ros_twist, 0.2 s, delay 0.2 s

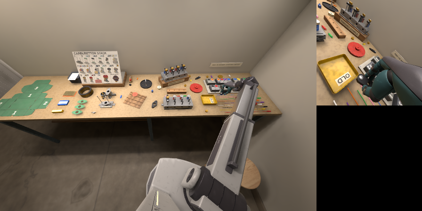R 830 -138 973, 0 0 -100, 77 63 0, 19, tips 15 29 122, 24 63 123, 6 64 123, -8 28 65, -17 31 57. Base. Camera 23 195 1678, 54 20 -82, 34 -94 0

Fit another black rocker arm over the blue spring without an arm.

twist: {linear: {x: -0.120, y: 0.209, z: 0.027}, angular: {x: 0.01, y: -0.02, z: 0.93}}
gripper: {position: 0.004}
thumb: {thumb_x: 0.000, thumb_y: 0.000, thumb_z: 0.000}
index: {index_x: 0.000, index_y: 0.000, index_z: 0.000}
middle: {middle_x: 0.000, middle_y: 0.000, middle_z: 0.000}
ring: {ring_x: 0.001, ring_y: 0.004, ring_z: -0.007}
little: {little_x: 0.000, little_y: 0.000, little_z: 0.000}
cmd_vel: {linear: {x: 0.000, y: 0.000}, angular: {z: 0.00}}
